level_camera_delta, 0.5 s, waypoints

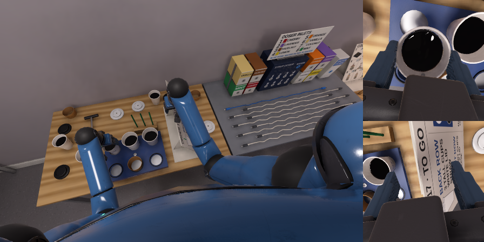R -30 638 436, -7 96 28, 97 0 25, 76. L -377 771 304, -6 97 25, 97 0 24, 70. Base. Head -14 60. Camera 954, 0 87 50, 100 0 0

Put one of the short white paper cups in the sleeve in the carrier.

R595558528493501499500 L590487437500500500499 B500500500
